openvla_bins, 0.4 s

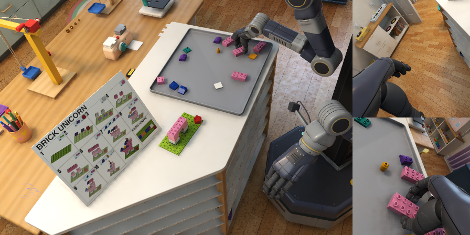R 309 -325 1637, 14 62 77, -40 -68 61, 35, tips 15 23 124, 24 72 125, 6 73 125, -10 40 66, -22 39 60. L 302 170 977, 14 62 78, 86 -46 22, 96, tips 15 12 123, 21 -106 124, 4 -106 125, -13 -107 122, -28 -104 102. Base. Camera 1139, -14 -62 -78

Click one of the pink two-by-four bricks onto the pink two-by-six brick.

128 129 129 128 128 128 78 128 132 127 128 125 128 128 124 128 128 129 128 128 128 128 128 128 128 128 128 128 255 128 128 128 128 128 128 128 128 128 128 128 128 128 128 128 128 128 128
